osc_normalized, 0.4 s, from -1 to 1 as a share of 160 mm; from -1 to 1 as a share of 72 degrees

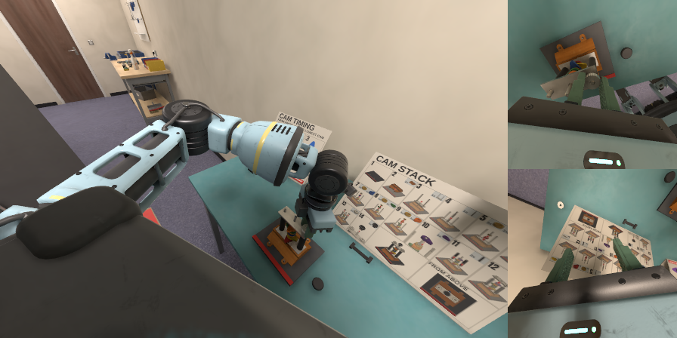R 445 -345 320, 0 0 -100, -18 98 0, 70. L 386 24 165, 0 0 -100, -86 -51 0, 26. Base. Camera 94 39 597, 68 35 -65, 46 -89 0

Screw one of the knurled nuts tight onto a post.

[0.000, 0.000, 0.000, 0.000, 0.000, 0.000, -0.27, 0.000, 0.000, 0.000, 0.000, 0.000, 0.003, 0.26, 0.000, 0.000, 0.000]
